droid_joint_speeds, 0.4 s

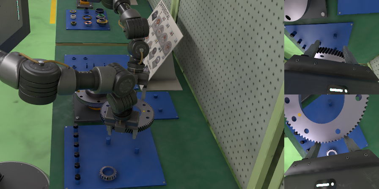R joints 87 27 -98 72 -66 15 45, 617 -177 127, -2 35 -94, 100 5 0, 76. L joints 90 11 -105 72 -57 13 68, 607 29 128, 1 -35 -94, 100 5 -1, 75. Torso joints 783. Base. Camera 798 -1209 987, -10 83 -55, 98 18 9

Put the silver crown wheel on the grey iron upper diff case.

[-0.04, -0.03, 0.18, 0.58, -0.04, -0.30, 0.55, 0.31, 0.03, 0.48, 0.09, 0.76, -0.07, -0.22, 0.19, 0.32, 0.004, 0.000, 0.000, 0.000]
